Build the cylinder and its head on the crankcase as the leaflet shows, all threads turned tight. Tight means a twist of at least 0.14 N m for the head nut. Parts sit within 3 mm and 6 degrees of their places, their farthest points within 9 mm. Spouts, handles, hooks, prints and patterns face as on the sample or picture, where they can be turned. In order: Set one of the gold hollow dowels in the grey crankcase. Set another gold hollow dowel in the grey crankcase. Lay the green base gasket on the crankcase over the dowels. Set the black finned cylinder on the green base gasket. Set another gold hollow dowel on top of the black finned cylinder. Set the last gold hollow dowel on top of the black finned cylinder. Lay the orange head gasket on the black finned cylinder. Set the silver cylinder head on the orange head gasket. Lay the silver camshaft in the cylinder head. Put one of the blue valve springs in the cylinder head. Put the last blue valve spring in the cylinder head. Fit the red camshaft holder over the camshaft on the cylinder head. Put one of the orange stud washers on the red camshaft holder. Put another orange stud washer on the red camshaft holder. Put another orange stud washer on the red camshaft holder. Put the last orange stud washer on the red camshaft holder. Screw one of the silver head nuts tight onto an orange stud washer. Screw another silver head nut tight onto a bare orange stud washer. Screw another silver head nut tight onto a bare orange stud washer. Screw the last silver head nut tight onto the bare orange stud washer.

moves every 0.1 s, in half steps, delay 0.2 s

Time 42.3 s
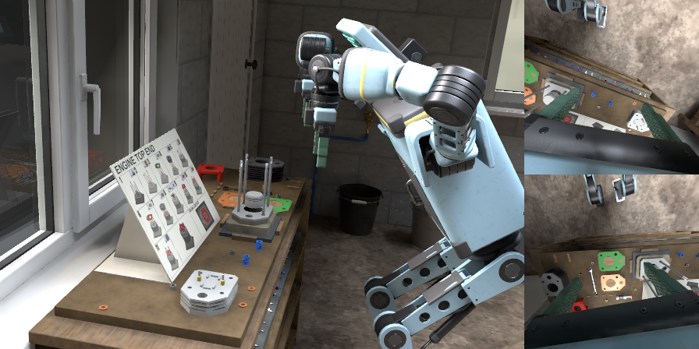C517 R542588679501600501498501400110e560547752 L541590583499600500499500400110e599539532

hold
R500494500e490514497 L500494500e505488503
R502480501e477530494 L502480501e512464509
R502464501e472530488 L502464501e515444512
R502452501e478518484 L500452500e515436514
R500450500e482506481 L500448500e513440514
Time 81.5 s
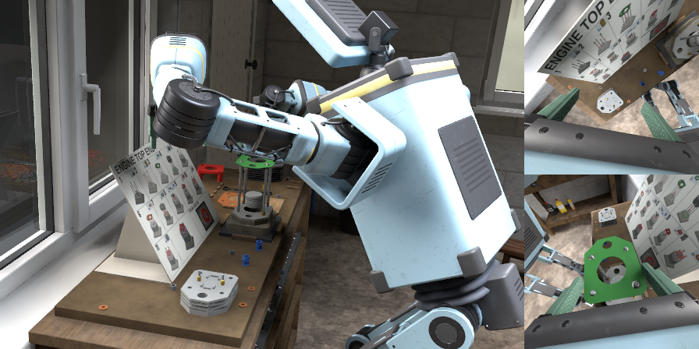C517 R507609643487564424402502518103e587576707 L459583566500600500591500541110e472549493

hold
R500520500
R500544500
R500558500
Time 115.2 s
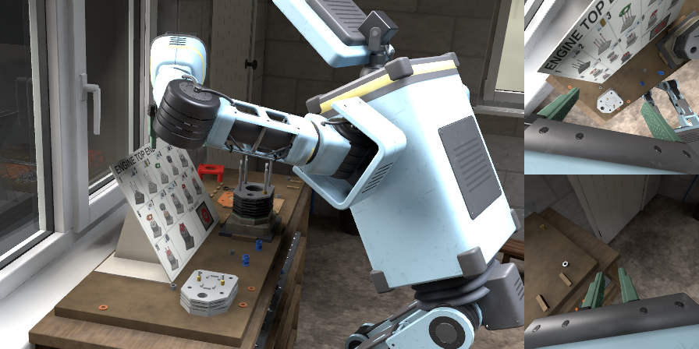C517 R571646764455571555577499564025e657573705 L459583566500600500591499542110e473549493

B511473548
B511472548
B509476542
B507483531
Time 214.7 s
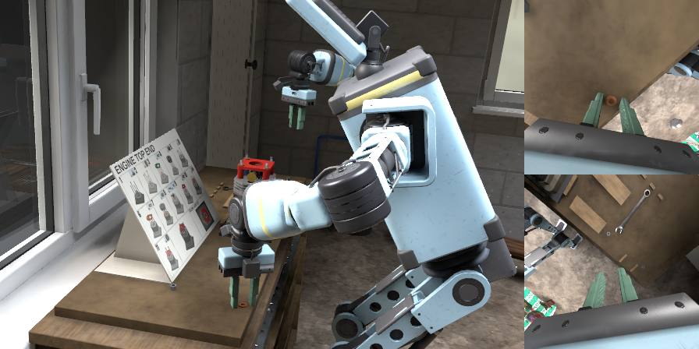C517 R538601717501600500430501571024e602564754 L501660525499600500594501534030e544574469

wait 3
L500502500500500500495
hold
hold
L501480504
L502458515500504500500
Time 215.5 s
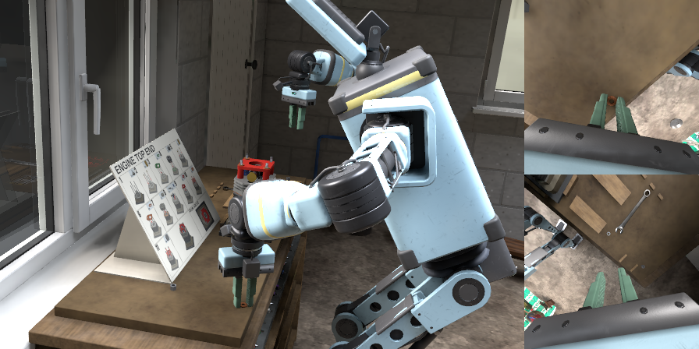C517 R538601717501600500430501571024e602564754 L502660525499600500594501534017e544574469

L505446545500510500500
L507446572500514500500e451492520
L510446588500516500500
L509448589500516500500
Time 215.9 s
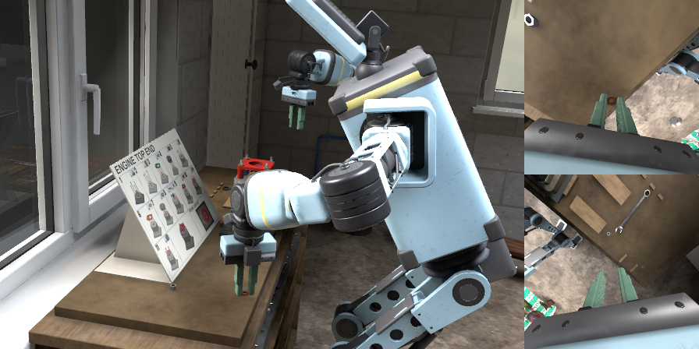C517 R538601717501600500430501571024e602564754 L502653530499600500595501531017e543573469

L513448590500516500500
L511448590500518500500
L511448590501518498500e418478567
L511448590501516498500e420468574
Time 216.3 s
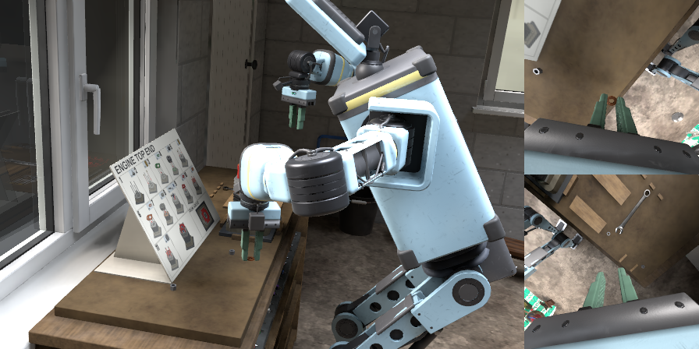C517 R537601717501600500430501571024e602564754 L504641550499600500598501519017e527571478

L509448591500516500500
L509448589500518500500
L511448590500518500500
L509450591500516500500
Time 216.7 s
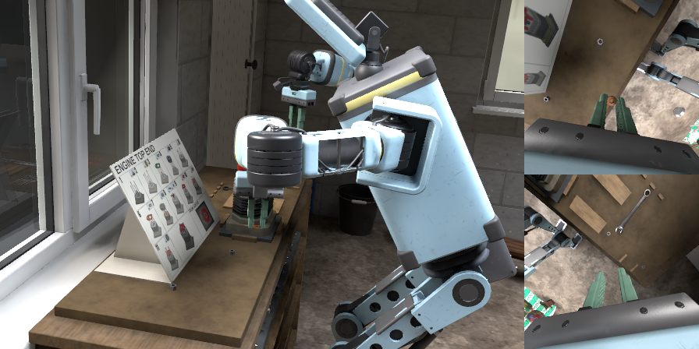C517 R538602717501600500430501571024e601564754 L506629570499600500600501506017e510565494

L509450591502516501500
L510448592502518499500e464464594
L510448592501518498500e474458597
L510452594500518500500
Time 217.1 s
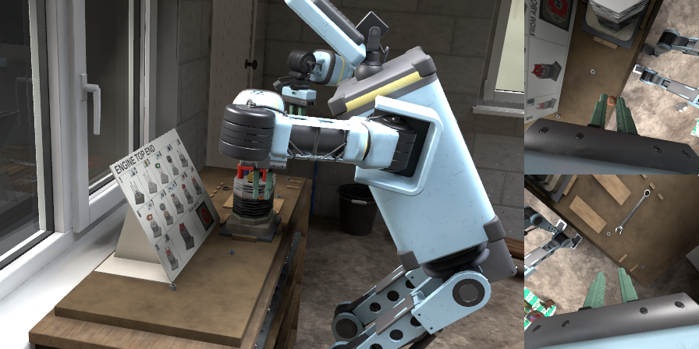C517 R537601717501600500430501571024e601564754 L508618591499600500600501493017e498559514

L509460596500518500500
L511462598502522501500
L510472600502524501500
L511482605502524501500
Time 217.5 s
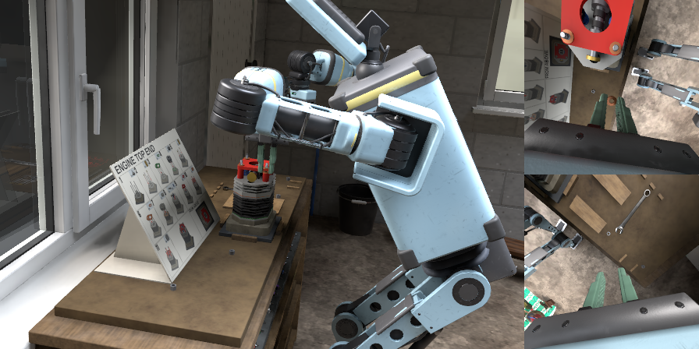C517 R538602717501600500430501571024e602564754 L510607611500600500598500479017e493551536

L511492605500526500500e511492605
L510498600500528500500
L509500581502522501500
L505500557502516501500
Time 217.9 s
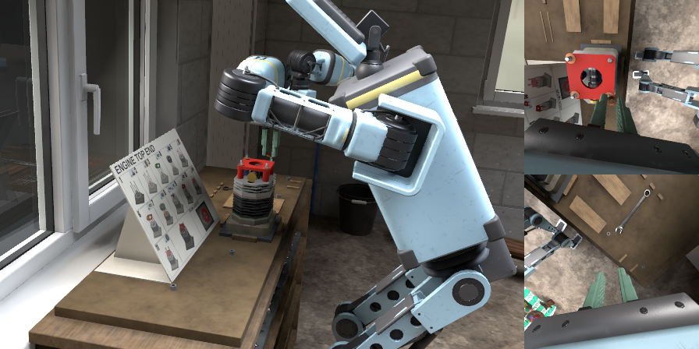C517 R537601717501600500430501571024e602564754 L513602634500600500592500461017e494549559

L500500529
hold
hold
hold
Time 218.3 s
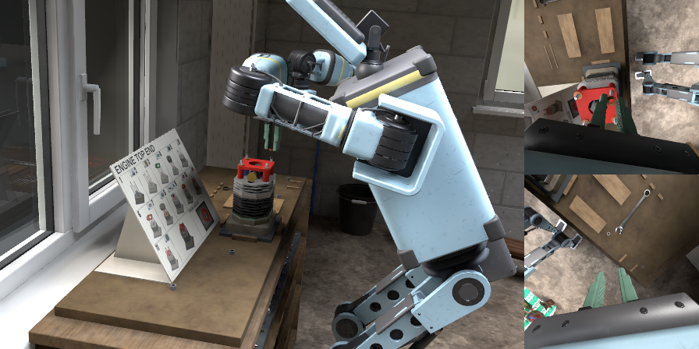C517 R538601717501600500430501571024e602564754 L514602647500600501586500450017e496550572

L502514501505500497500
L502528501507500496500
L500530500505500497500
L500524500
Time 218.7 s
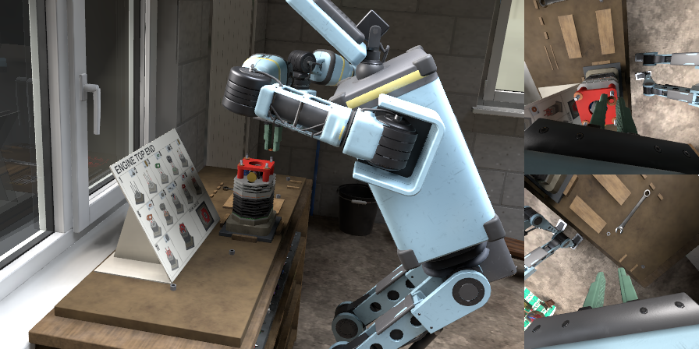C517 R538601717501600500430501571024e602564754 L514604647501600502586501450017e496551571

L500514500
L500504500
hold
hold
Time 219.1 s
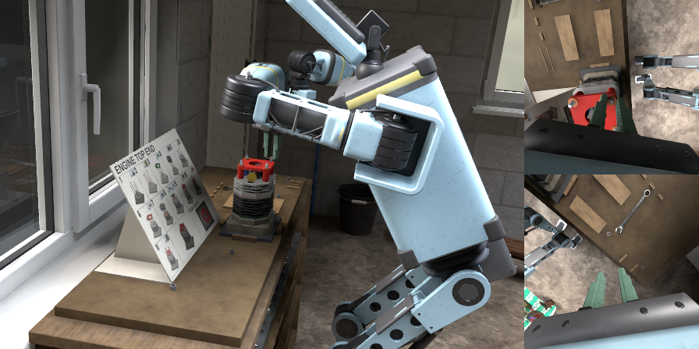C517 R538601717501600500430501571024e602564754 L514609647502600504586501450017e495554570

L500510500
L500518500
L500514500
hold
hold
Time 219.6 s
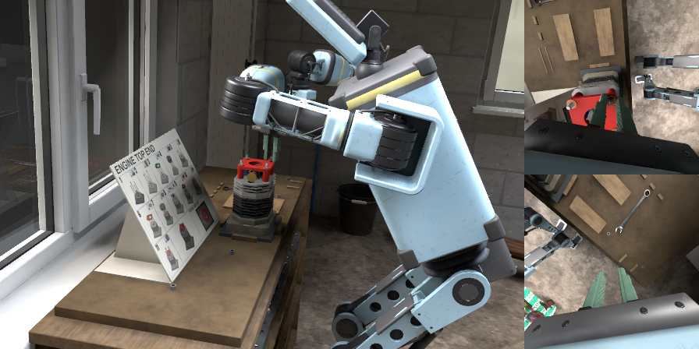C517 R538601717501600500430501571024e602564754 L514611647502600505586501450017e495555570

hold
R493526496500482500500 L500500500500500500510
R486556490500460500500 L501496498500500500507
R482582483500442500500 L501476498
R479598480499430502500 L499458489500498500500
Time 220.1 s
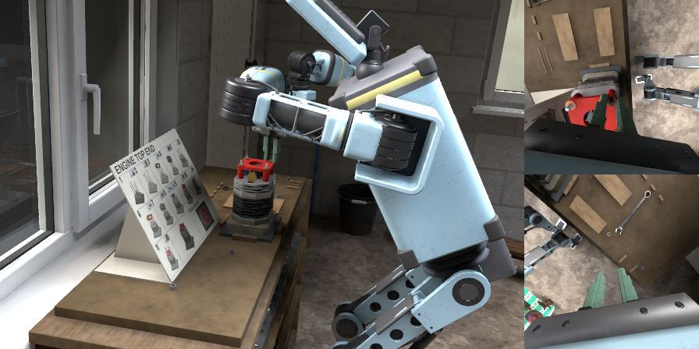C517 R537603717501600500426501568024e601564754 L514611647502600505586501450020e495556570

R477604477499426502500 L493464457500494500500
R477606477500424500500e456506501 L488482420500490500500
R475606477500424500500e452504500 L485492401500486500500
R477600479499428502500e448508494 L485494394500484500500
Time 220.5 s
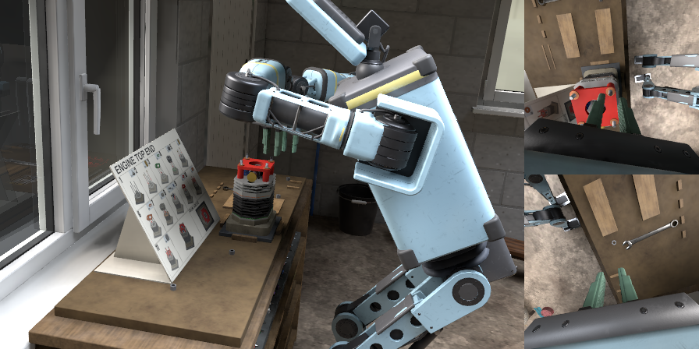C517 R533624713501600499403501524024e596566754 L514605643502600505587501451024e494552566

R482582483499442502500 L485496393500484500500
R487558488500458500500 L487496393498484499500e507496390
R493530494500476500500 L487498393498484499500e515500392
L485498394498486499500e522504388
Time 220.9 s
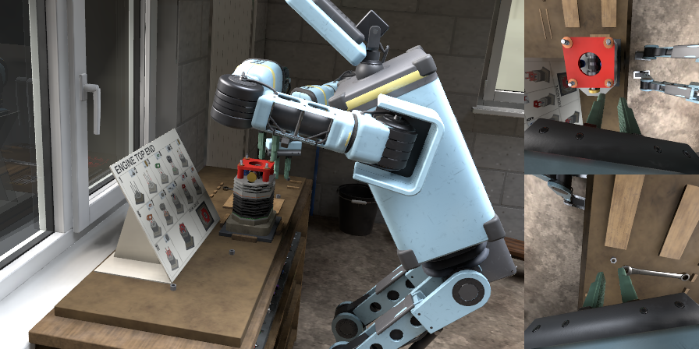C517 R528645708501600499404501473024e585568753 L511603621501600506592502462024e492552543

L485498394500486500500e533506387
L487498395500484500500
L487496395498484499500
L485496394498486499500
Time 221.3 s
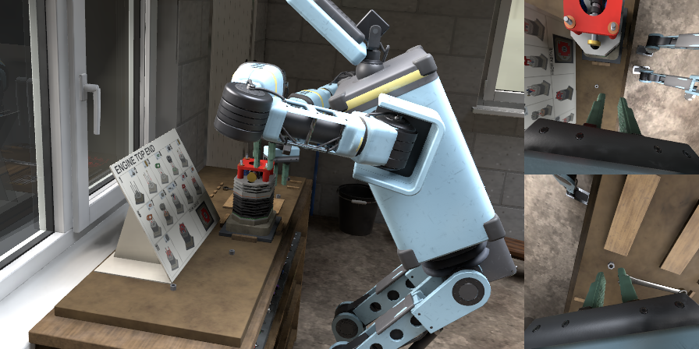C517 R527649707501600499407501463024e583568753 L508603597500600506596501472024e497552518

L485498394498486499500e569512398
L485496394500484500500
L486496397500484500500
L487496395498484499500
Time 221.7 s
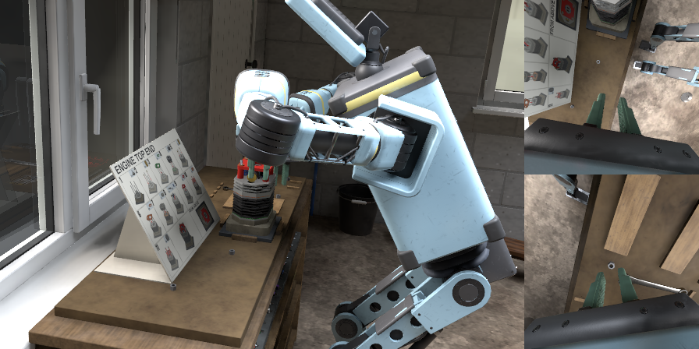C517 R527649707501600499407501463024e583569753 L505602574500600505599501484024e510556494

L485496394498486499500
L484496396498486499500
L484498396498484499500e588516451
L485498401500484500500
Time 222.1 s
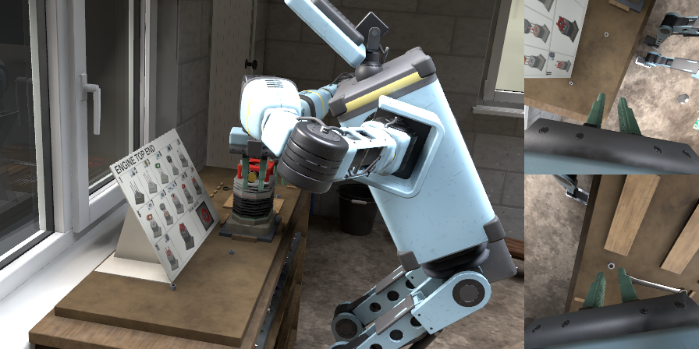C517 R527649707501600499407501463024e583569753 L502601550499600505600501496024e529561477

L488498420499488502500
L492498446498492501500
L495498472498496499500
hold
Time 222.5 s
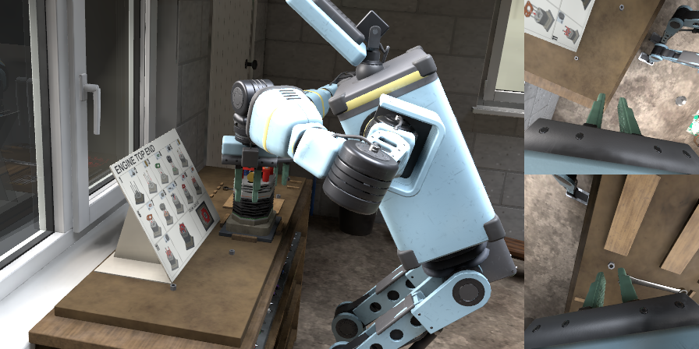C517 R527649707501600499407501463024e583569753 L499601529499600505600501506024e547565468

hold
hold
hold
R501520498500502500500
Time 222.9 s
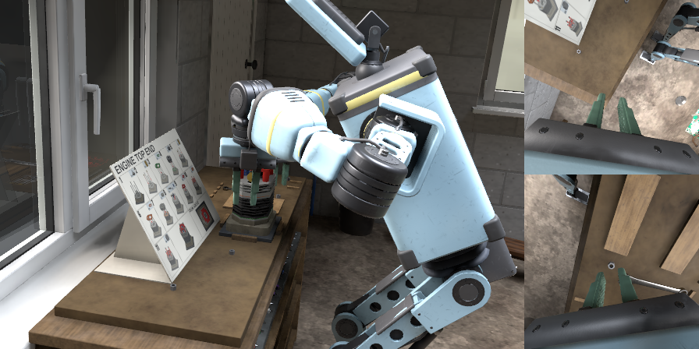C517 R527649707501600499407501463024e583569753 L499600525499600505600501508024e549566467

R501538498500504500500
R502542499
R501536498
R500532500
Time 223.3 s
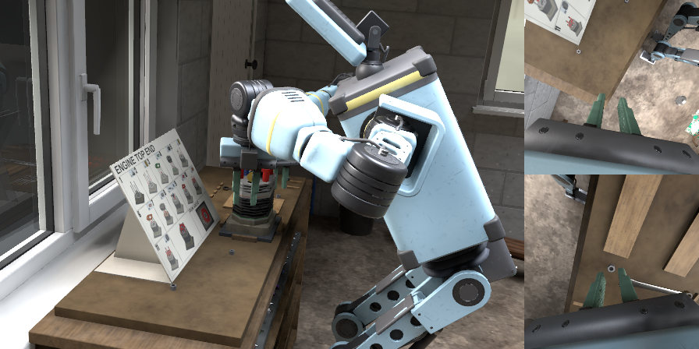C517 R527653707501600499407501464024e582570753 L499600525499600505600501508024e549566467

R500526500
R500514500
hold
R502504501498502499476
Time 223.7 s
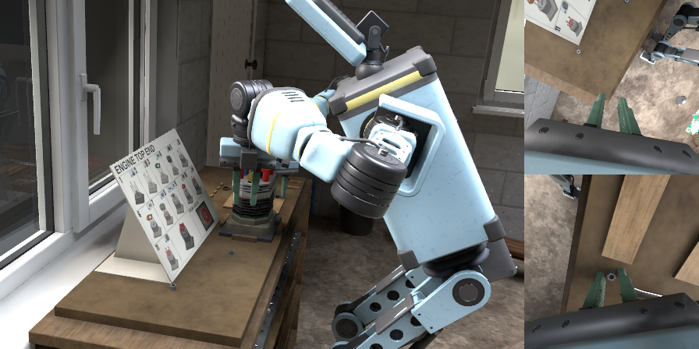C517 R527660707501600499406501465024e579572752 L499600525499600504600501508024e549566467

hold
R500504500500500500500
hold
hold
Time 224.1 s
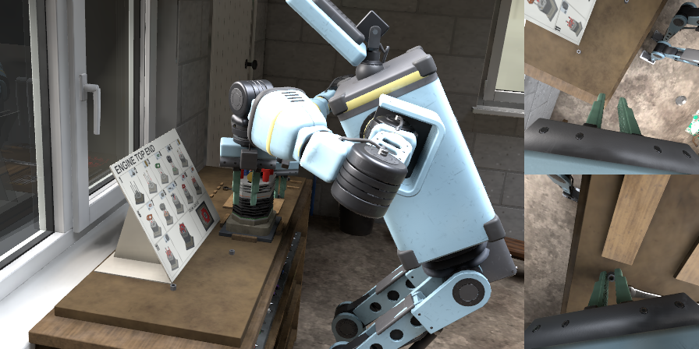C517 R528660707501600499406501465012e580572752 L499600525499600505600501508024e549566467

hold
R499482498500496500500
R496458491500490500500e502484501
R487440470500470500500e484472498
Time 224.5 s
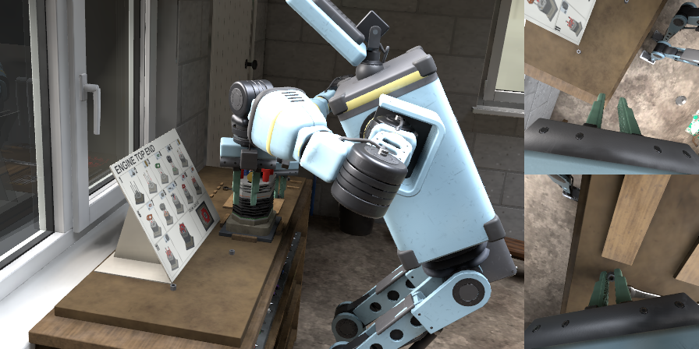C517 R528660707501600499406501465012e580572752 L499600525499600505600501508024e549566467

R479430449500448500500
R475426437500438500500
R475426433500434500500
R473428433501432498500
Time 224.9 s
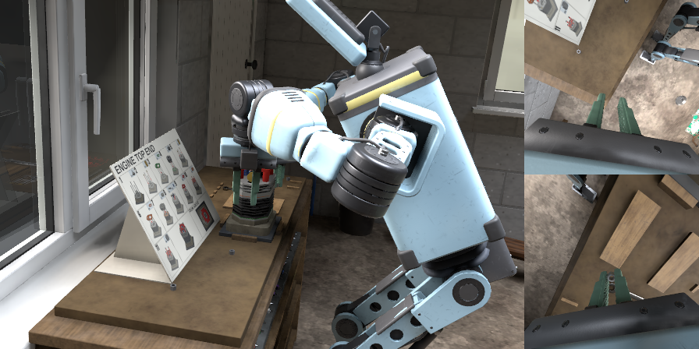C517 R524646699501600499420500440012e576567751 L499600525499600504600501508024e549566467

R473426433499432498500
R473426433498432499500e440456467 Le502500501
R475426433500432500500e441454464
R475428433500432500500e444456460
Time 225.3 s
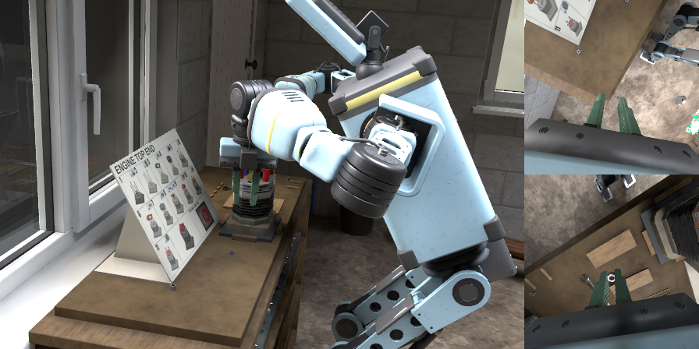C517 R518630684502600499460500408012e563561746 L499600525499600504600501508024e549566467

R473430433498432499500
R471430432500432500500
R467434429500430500500
R458448426500430500500e441476441
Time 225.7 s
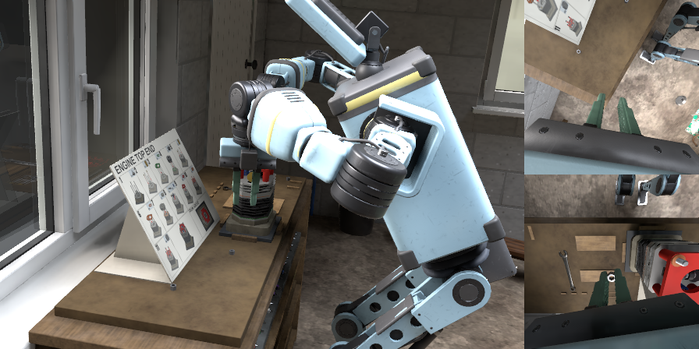C517 R512614670502600500511500401012e551551737 L499600525499600504600501508024e549566467

R448466430500434500500e441482434
R453482444500446500500e453490444
R465494462500464500500
R482500481499482502500
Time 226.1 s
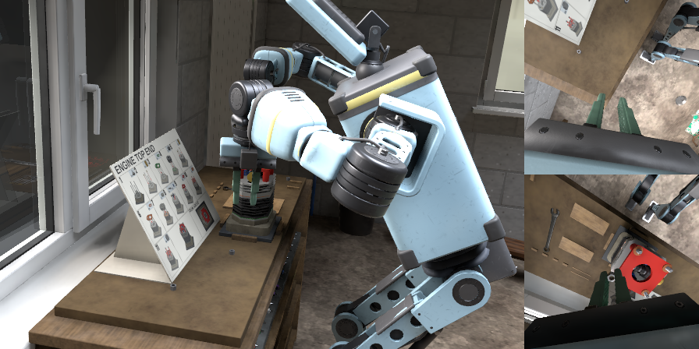C517 R503604655502600501558500419012e538545724 L499600525499600504600501508024e549565467

hold
R500500500
hold
R500502500
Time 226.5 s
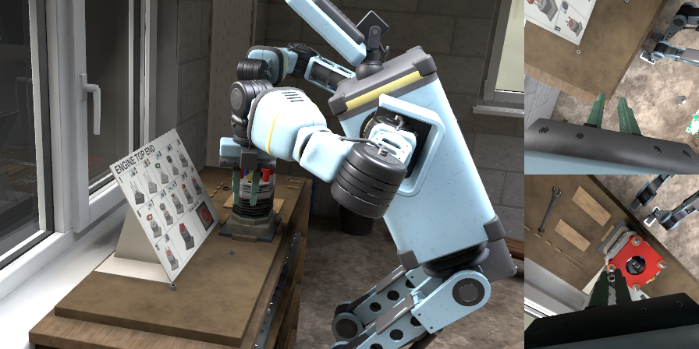C517 R499604651501600501568500426012e533545718 L499600525499600504600501508024e549566467

R500512500
R499524502498500499500
R498526501
R498522499
R501520498
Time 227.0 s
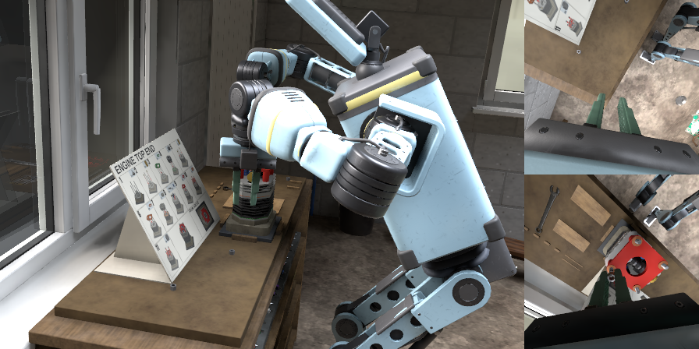C517 R499606651502600500568499426012e533547719 L499600525499600505600501508024e549566467

R500518500
R499510502
hold
hold
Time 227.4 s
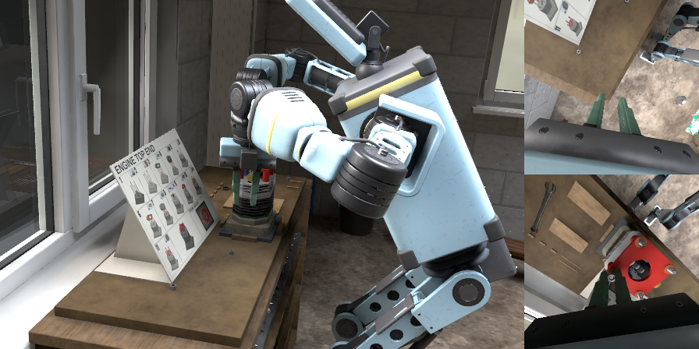C517 R499610651502600500568499426012e532549719 L499600525499600505600501508024e549566467

R500504500500546500500e501494498
R500504500502592501500
R499504502502610501500e502482494
R499504502502612501500
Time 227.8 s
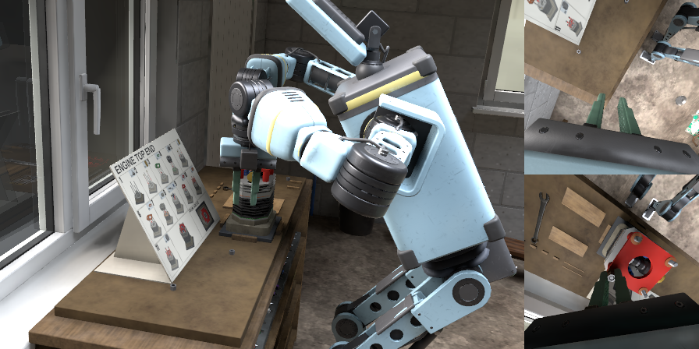C517 R499610651502600500549499413012e533549719 L499600525499600505600501508024e549566467

R499504502502612501500e502484494
R499504502502612499500
R499504502502612499500e502480492
R499504502502612501500
